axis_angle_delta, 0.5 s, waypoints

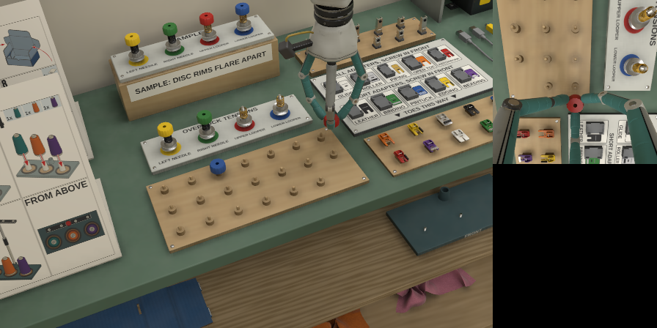R 100 -650 46, 0 0 -100, -37 -93 0, 22, tips 0 -17 199, 15 9 199, -15 9 199. Base. Camera 368 112 732, -10 -71 -70, -97 22 -9

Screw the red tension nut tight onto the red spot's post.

position: 10.0 -5.6 2.6; rotation: 0.01 0.01 1.00 32.8; gripper: 0.7; thumb: 0.0 0.8 -0.2; index: -1.0 -0.6 -0.3; middle: 1.0 -0.6 -0.3
base: 0.0 0.0 0.0
